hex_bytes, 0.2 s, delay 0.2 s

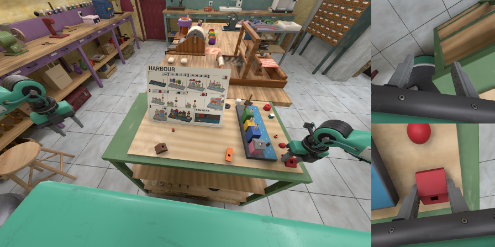R 472 534 236, -1 100 0, 99 1 -15, 41. L -503 433 336, 0 100 1, 73 0 68, 59. Base. Camera 556, 0 76 65, 100 0 0

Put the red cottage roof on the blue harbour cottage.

8017FF74C802808733B7880080080080080080075E800800800
